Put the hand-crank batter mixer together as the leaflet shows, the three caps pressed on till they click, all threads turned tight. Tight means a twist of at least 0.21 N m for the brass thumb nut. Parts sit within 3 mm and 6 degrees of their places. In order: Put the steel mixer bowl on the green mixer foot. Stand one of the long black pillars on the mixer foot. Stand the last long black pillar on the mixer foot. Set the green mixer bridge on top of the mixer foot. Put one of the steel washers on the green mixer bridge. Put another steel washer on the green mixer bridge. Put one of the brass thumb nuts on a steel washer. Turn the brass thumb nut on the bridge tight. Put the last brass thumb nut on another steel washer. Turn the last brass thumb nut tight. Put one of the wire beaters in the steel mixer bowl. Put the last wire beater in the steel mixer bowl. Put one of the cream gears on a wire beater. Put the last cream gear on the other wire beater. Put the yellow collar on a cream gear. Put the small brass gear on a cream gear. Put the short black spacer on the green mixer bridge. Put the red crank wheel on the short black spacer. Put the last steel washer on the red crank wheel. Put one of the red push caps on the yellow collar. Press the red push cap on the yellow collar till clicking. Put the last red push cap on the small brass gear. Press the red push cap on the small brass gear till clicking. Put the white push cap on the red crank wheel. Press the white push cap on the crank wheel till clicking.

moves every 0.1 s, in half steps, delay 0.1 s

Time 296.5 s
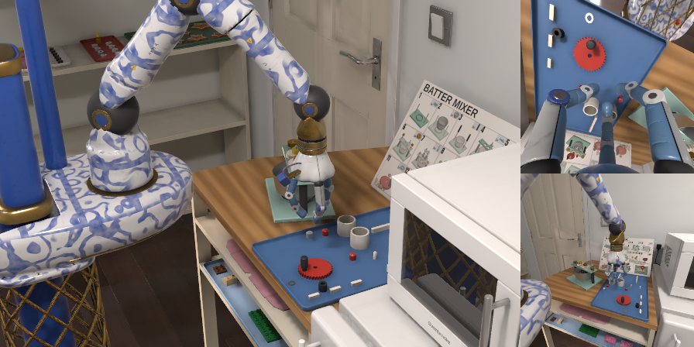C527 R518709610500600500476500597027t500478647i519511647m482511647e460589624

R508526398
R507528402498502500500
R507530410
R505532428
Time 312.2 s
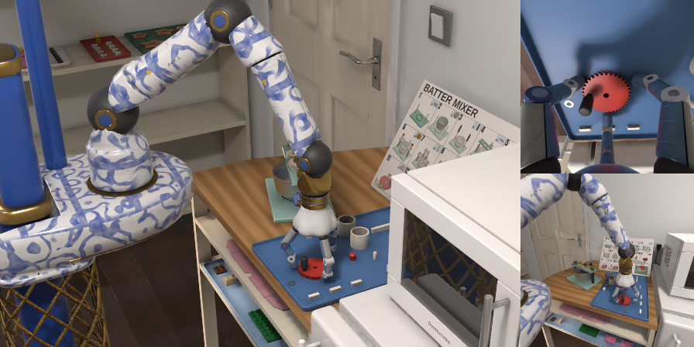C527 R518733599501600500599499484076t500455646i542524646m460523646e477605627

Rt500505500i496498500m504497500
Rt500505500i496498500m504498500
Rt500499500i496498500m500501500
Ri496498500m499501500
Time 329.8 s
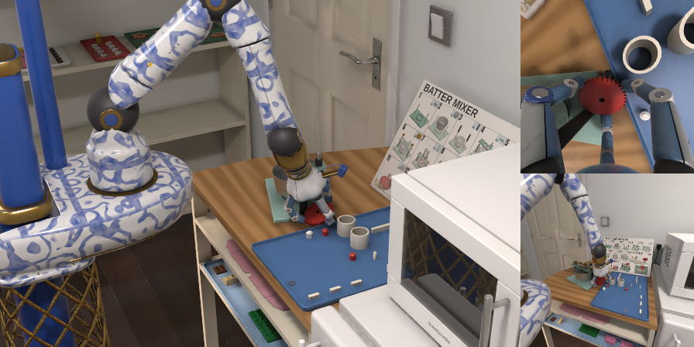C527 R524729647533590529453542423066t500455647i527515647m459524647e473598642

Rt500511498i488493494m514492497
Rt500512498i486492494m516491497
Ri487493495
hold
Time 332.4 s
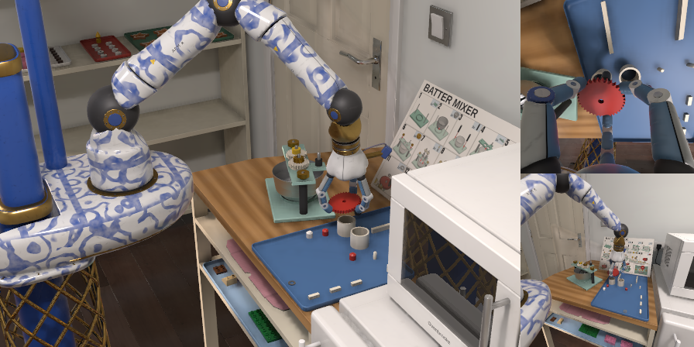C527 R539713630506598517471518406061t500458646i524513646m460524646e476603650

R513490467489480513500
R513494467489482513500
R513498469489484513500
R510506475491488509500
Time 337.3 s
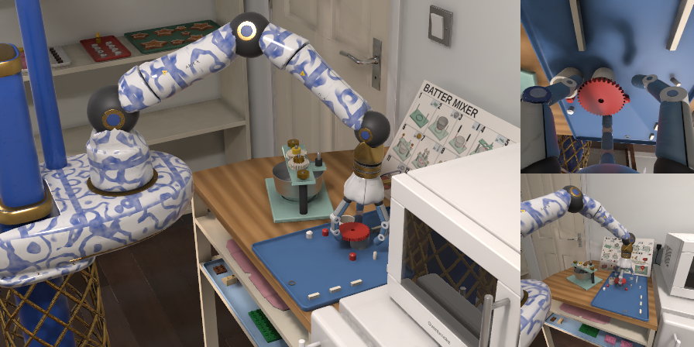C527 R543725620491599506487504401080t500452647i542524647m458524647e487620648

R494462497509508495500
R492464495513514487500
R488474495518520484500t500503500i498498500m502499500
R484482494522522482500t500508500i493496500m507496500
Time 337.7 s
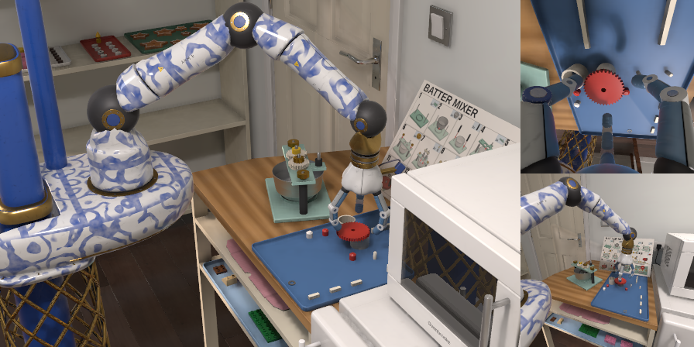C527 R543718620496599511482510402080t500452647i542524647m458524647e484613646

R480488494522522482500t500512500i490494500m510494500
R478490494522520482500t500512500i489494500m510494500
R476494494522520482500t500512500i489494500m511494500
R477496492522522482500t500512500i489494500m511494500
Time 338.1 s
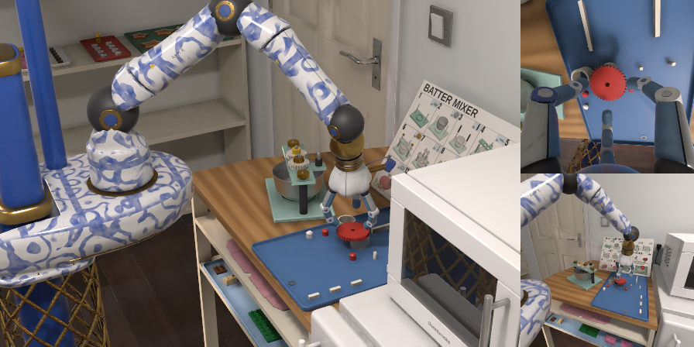C527 R540715619512596525469528409059t500463647i533519647m467519647e478605638

R475498492522522482500t500502499i497498499m503498499
R475500494522522482500t500506498i492495497m508495497
R476502494522522482500t500503500i497498500m503498500
R476500494522520482500t500504500i496498499m504498499
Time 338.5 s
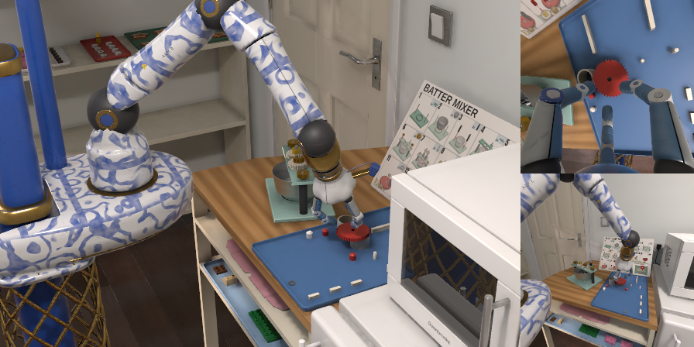C527 R535714618529589536460545420040t500472646i524514646m475514646e473599629

R474500496522520482500t500506499i493496498m507496498e484494460
R474500496522522482500t500500501i499500500m500500501
R476502496522522482500t500503499i496498499m504498499
R476502496522522480500t500497501i504502502m497502502
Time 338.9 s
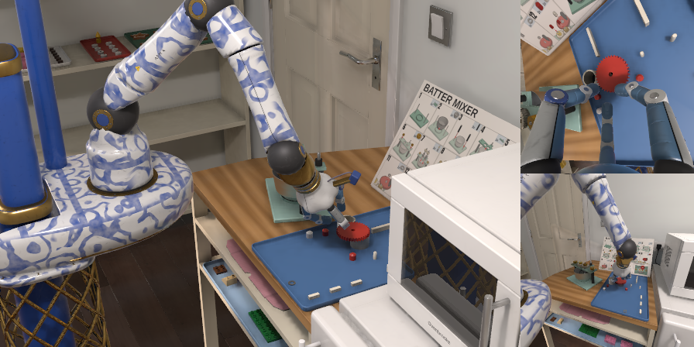C527 R531714617546578543456562435027t500478645i518510645m481511645e469597620

R476502496522520480500
R476502496522520482500
R476504496524522482500
R478510496522522482500
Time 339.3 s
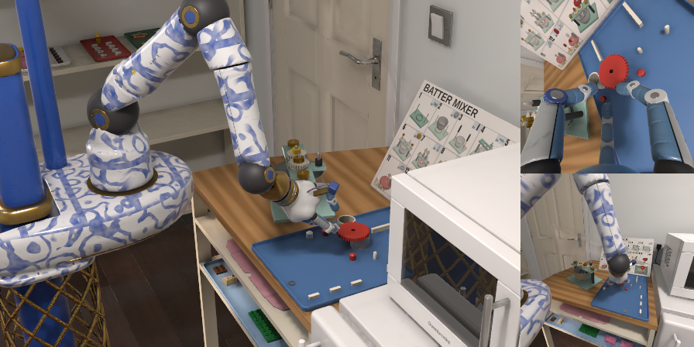C527 R527713615563564545457576452033t500475646i521512646m479512646e467599612

R482514496522522480500
R488520499522520480500
R494522501522522482500
R498524504522522482500
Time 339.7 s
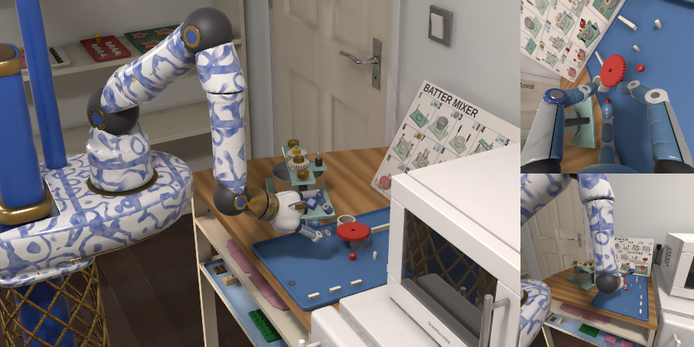C527 R523716614577547542462588472034t500475646i522512647m479512647e469607603

R500524504520520482500
R504530502513512487500
R506534503
R506528505
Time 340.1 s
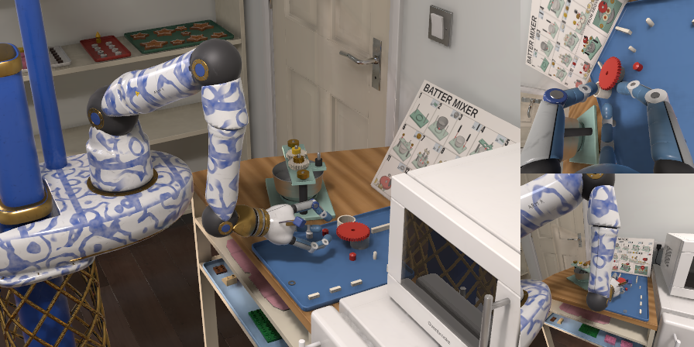C527 R524721614587533537469594488034t500475646i522512647m479512647e472619595

R504518502
R502510502
hold
hold
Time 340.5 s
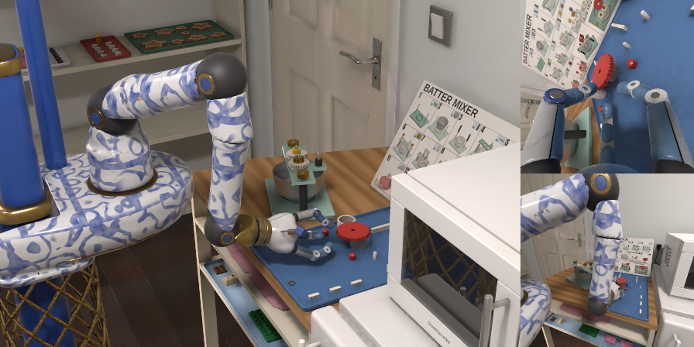C527 R525725615587532537470595489034t500475646i522512647m479513647e474624593

hold
hold
R504500498
R508502499
R514504499
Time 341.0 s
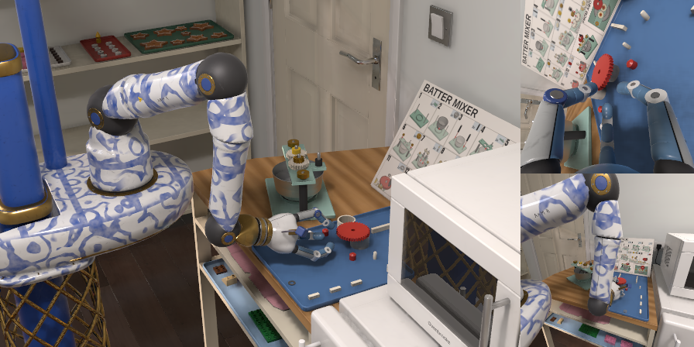C527 R525725615587532537470595489034t500475646i522512647m479512647e474624593

R518506498
R520506500498502498500
R522504502
R522502506
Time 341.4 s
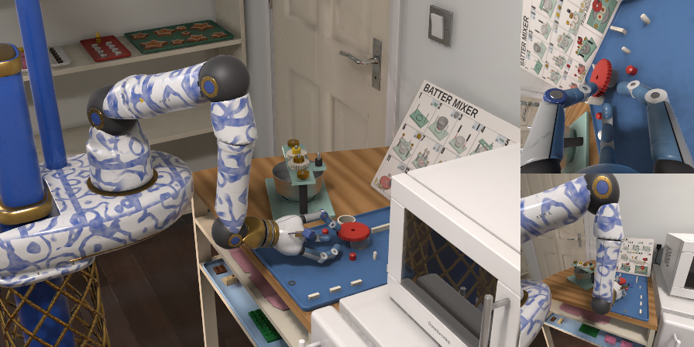C527 R529726615588532536471595489034t500475646i522512647m479512647e475625594

R520500506
R517500508
R516498506
R510500505
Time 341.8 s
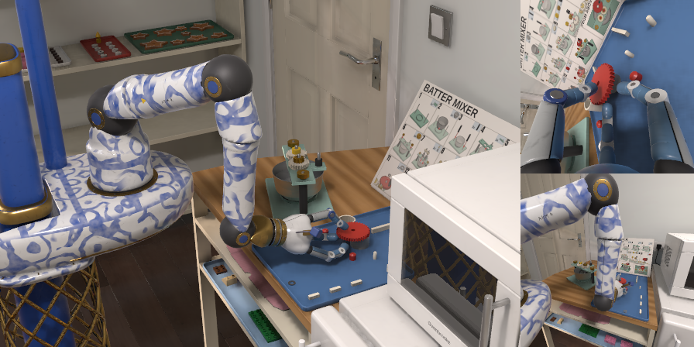C527 R533727616588532536471595489034t500475646i522512647m479512647e477626596

R506500503
hold
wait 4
Rt500505500i496498500m504497500
hold
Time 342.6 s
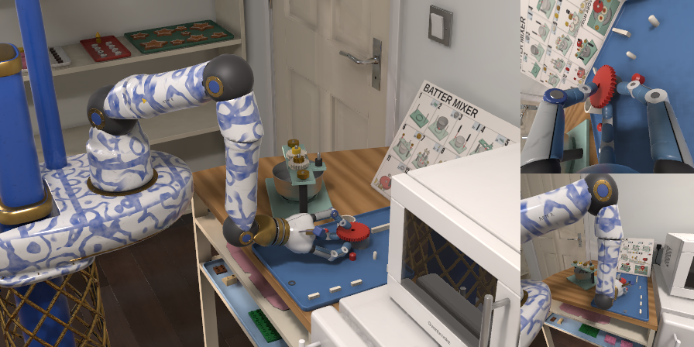C527 R534727617588532536470595489034t500475646i522512647m479512647e477626596

Rt500505500i496498500m504497500
Rt500505500i496498500m505498500
Rt500504500i496498500m505498500
Rt500505500i496497500m505498500
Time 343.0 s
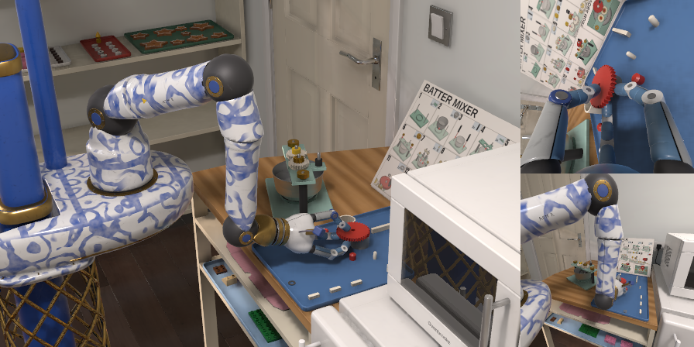C527 R534727617588532536470595489023t500481646i518510647m483509647e477626596

Rt500505500i495497500m505497500
Rt500505500i495497500m505497500
Rt500499500i495497500m505497500
Ri495497499m506496499
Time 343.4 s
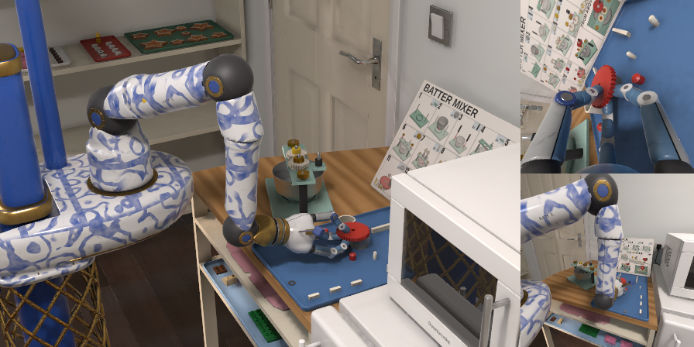C527 R534727617588532536471595489013t500485647i513508647m488508647e477626596

Ri494496499m506495499
Ri494496499m506496499
hold
Rt500504498i496497497m504496497
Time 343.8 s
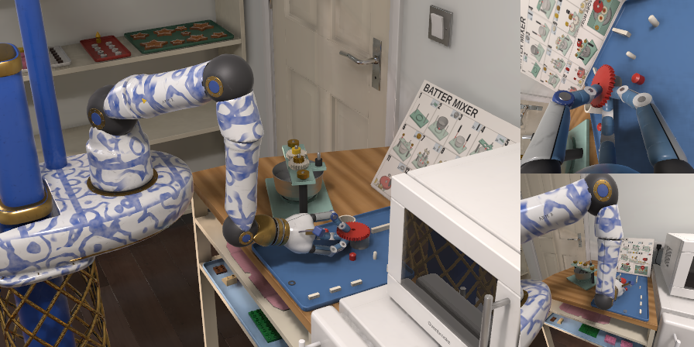C527 R534727617588532536470595489008t500483647i508505647m493505648e477626596

Rt500511495i489493492m512492491
Rt500516492i482489487m519489486
Rt500518491i480488485m520488484
Ri481489486m520488485
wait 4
R500494500
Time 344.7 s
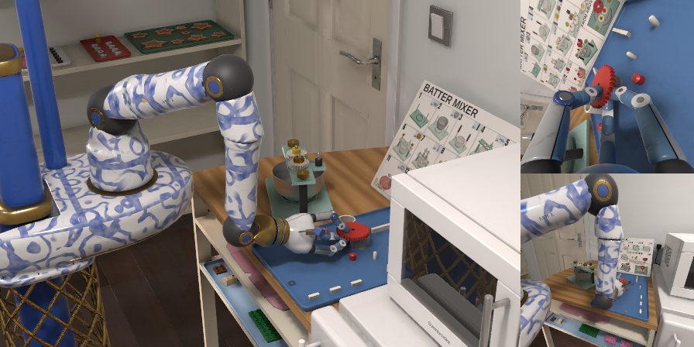C527 R534727617588531536471595489003t500485646i506504646m495504646e477626596

R500486500
R500476500
R500468500
R500462500
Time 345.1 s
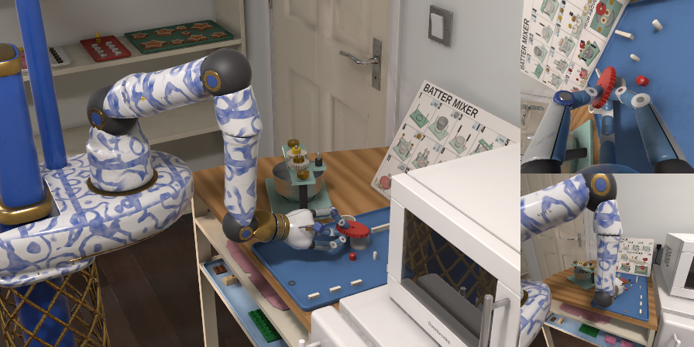C527 R534723617588532536470595489003t500485646i506504646m495504646e476623597

R500462500
R500462500500502502500
R500464500497504506500
R500462502497508508500
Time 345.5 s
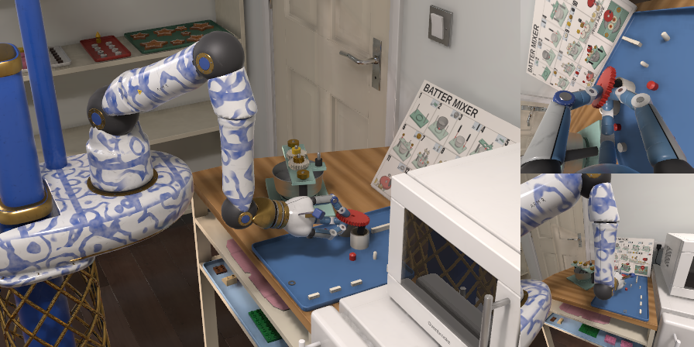C527 R534716617588533535469594489003t500485646i506503646m495503646e473615599

R500462502497510508500
R502462502497510510500
R502462500497510510500
R500468500495510508500
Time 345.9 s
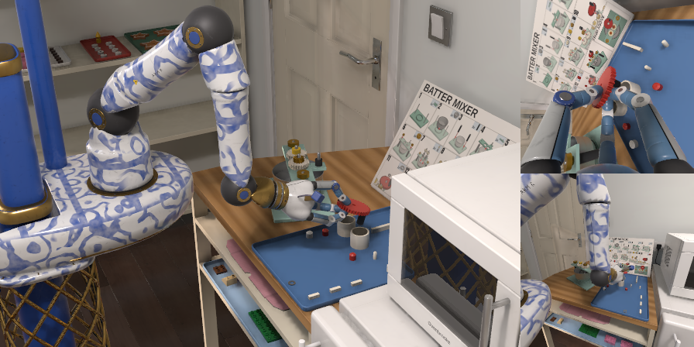C527 R534708617588539528462592489003t500485646i506503646m495503646e469605605

R500474500497508506500
R500482500498506504500
R500488500498504504500
R500494500
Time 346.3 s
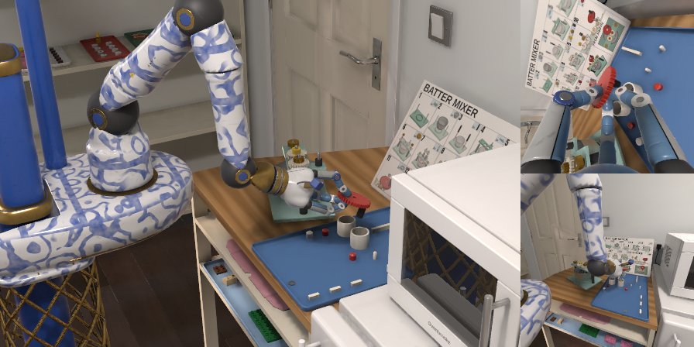C527 R534703617587543523458590489003t500485646i506503646m495503646e464597610

hold
hold
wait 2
R500500500488494497500
R500500500473486493500
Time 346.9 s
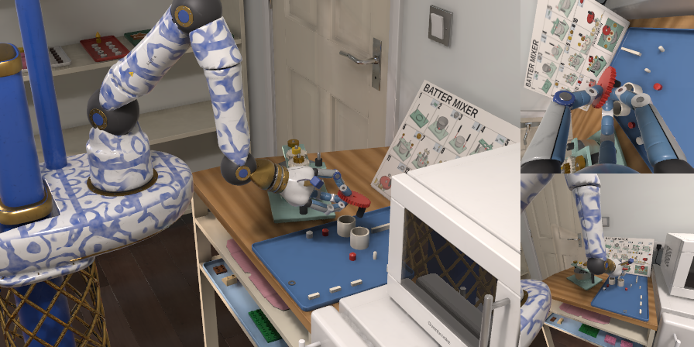C527 R534703617587544522457590489003t500485646i506503646m495503646e463596611

R500500500457478488500
R500498500445472485500
R500500500439468484500
R500500500437468484500
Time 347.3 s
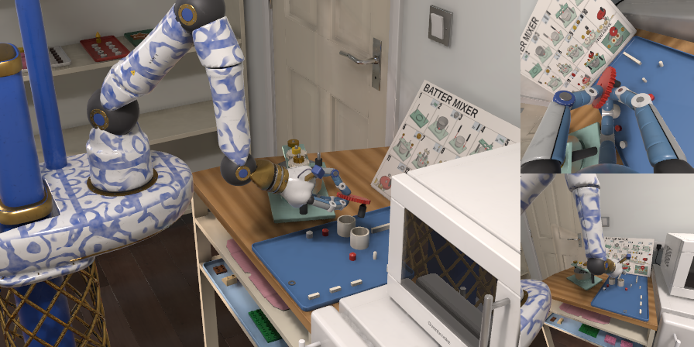C527 R534703617587544522468585459003t500485646i506503646m495503646e465596614

R500500500437468484500
R500500500437468484500
R500500500437468484500
R500500500437468484500
